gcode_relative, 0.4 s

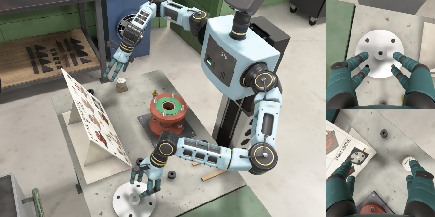R 474 -291 170, 39 -5 -92, -70 -67 -26, 112, tips 19 -66 131, 19 66 131, -19 66 131, -19 -66 131. L 582 273 88, 44 4 -90, 15 -99 3, 48, tips 19 32 131, 19 -32 131, -19 -32 131, -19 32 131. Base. Camera 817 791 1073, -35 -61 -71, -90 44 6

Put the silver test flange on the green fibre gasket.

T1 G91 G1 X-0.4 Y0.1 Z0.2
T2 G91 G1 X14.9 Y2.7 Z-13.2 A-0.8 B12.2 C-0.1 S48.4
